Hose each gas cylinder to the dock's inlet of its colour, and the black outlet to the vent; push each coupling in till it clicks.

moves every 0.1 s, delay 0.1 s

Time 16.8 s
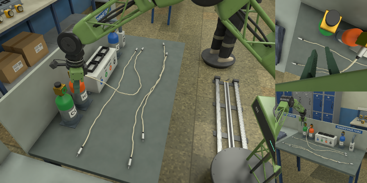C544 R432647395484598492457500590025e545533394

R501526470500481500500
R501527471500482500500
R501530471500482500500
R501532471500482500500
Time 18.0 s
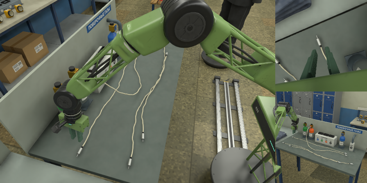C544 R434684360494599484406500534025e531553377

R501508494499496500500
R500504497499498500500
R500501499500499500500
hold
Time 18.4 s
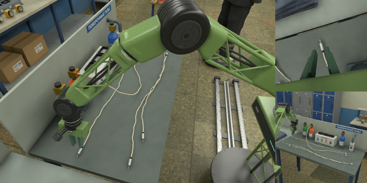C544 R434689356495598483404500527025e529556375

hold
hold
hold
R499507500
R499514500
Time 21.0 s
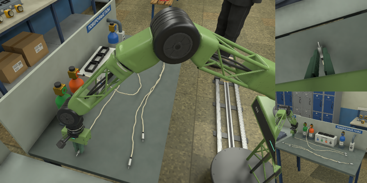C544 R434700356495598483404500527013e525563374

R501465508500511500500
R502467513500515500500
R503476515500518500500
R502482515500520500500
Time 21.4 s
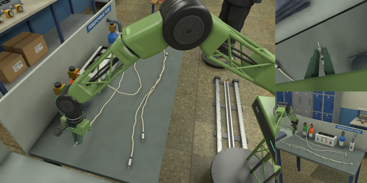C544 R435685362492598485412500547013e531552377

R502481515500520500500
R502480515500519500500
R502481516500519499500
R503481516500519499500
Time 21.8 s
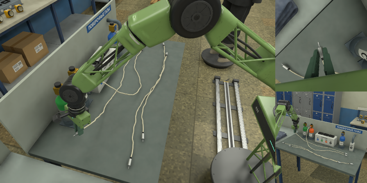C544 R436678367488598487426500568013e535546380

R503481516500520500500
R503481516501520500500
R502480516501519500500
R503481516500519500500
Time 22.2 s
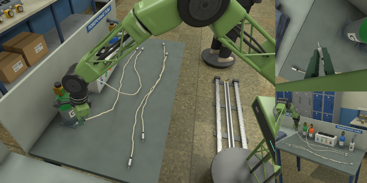C544 R437668375485598492453500588013e540538383

R503482515500519500500
R503480515500519500500
R503481516500520500500
R503481517500520500500
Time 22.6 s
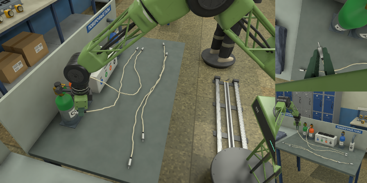C544 R438661381483598496476500597013e544534385

R503481516500519500500
R503481516500519500500
R502482516500519500500
R495482516500518500500
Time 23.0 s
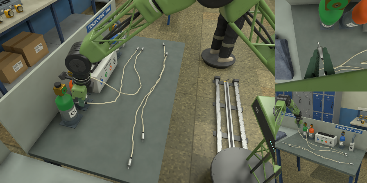C544 R439653388482598501506500600013e548529387

R487486517501516500500
R482494514500510499500
R482498509500504500500
R487500505
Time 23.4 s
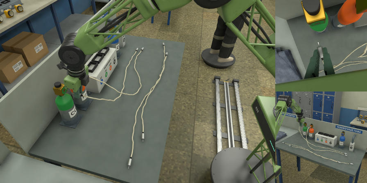C544 R434648394483599504525500597013e547530389

R493501502
R496500501
hold
hold
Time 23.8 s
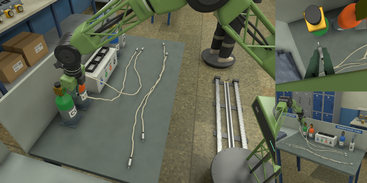C544 R431648395483598505525500597013e544533390

hold
hold
R495500504500501500500
R490500509
R487501509
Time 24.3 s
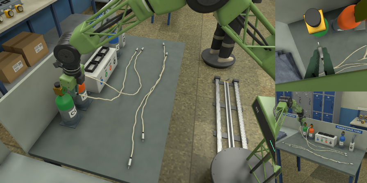C544 R428648397483598505526500597013e543535391

R487500506
R489500504
R490501503500500501500
R491500502
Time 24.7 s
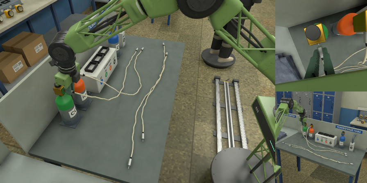C544 R424649399483598505526500597013e541538392

R491500502501500502500
R492500502
R491500502
R490500502
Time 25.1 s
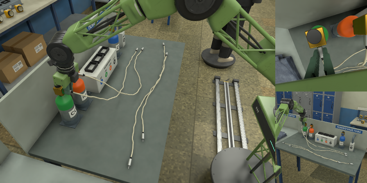C544 R422649399483598505526500597013e539540392

R490500502500499503500
R490500502
R490500503
R489500503501500503500
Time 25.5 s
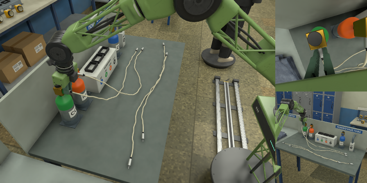C544 R422649400483598505525500597013e538541393

hold
hold
R490500502
R495500501500500502500
R500500500500500500500
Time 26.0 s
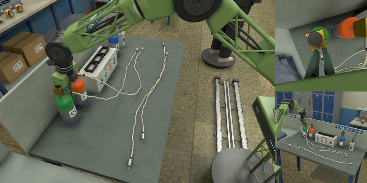C544 R422649400483598505526500597013e538541393

R501500500
hold
hold
R501500500500500500512
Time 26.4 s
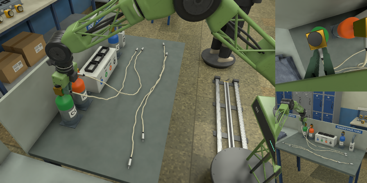C544 R422649400483598505525500597013e539541393

hold
hold
hold
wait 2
R501491500
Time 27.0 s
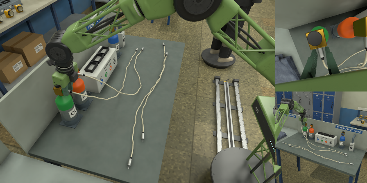C544 R422648400483598505525500597025e539540393

R502481499
R504468499500502500500
R504462499500504500500
R503465500500505500500
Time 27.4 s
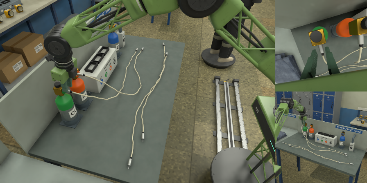C544 R423641399483598505527500596025e541537392

R502476500500505499500
R500489500
hold
hold
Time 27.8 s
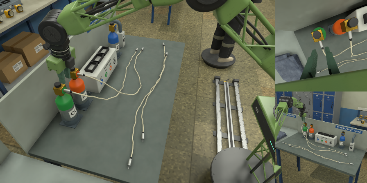C544 R424630399484599506532500595025e544533392

hold
B500499499
B499493495
R500500500 B498483487
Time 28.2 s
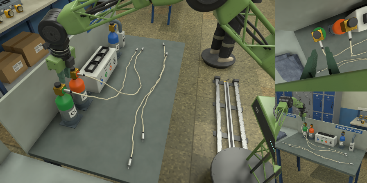C544 R424630400484599506532499595025e544533392

B496470478
B495459469
B495450462
B496444458
